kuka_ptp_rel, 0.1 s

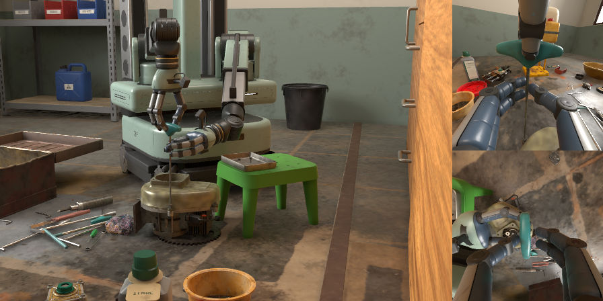R joints 18 96 198 0 -96 53, 634 -360 344, 0 1 -100, 33 -94 -1, 24, tips 0 -21 145, 12 20 146, -12 20 146. L joints -31 69 200 106 -41 -26, 631 -353 276, 34 -93 -11, -94 -34 0, 0, tips 0 9 146, 12 -8 147, -12 -9 146. Torso joints 18. Camera 1989 -900 585, -87 45 -21, 46 89 0

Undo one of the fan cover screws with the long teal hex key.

R: GRIP(18.4)
R: SET_thumb({thumb_x 0.0, thumb_y 4.6, thumb_z 0.7})
R: SET_index({index_x 0.0, index_y -3.7, index_z -0.1})
R: SET_middle({middle_x 0.0, middle_y -4.1, middle_z 0.1})
L: GRIP(0.0)
L: SET_thumb({thumb_x 0.0, thumb_y 2.8, thumb_z 1.3})
L: SET_index({index_x 0.0, index_y -1.8, index_z 0.8})
L: SET_middle({middle_x 0.0, middle_y -2.7, middle_z 0.8})
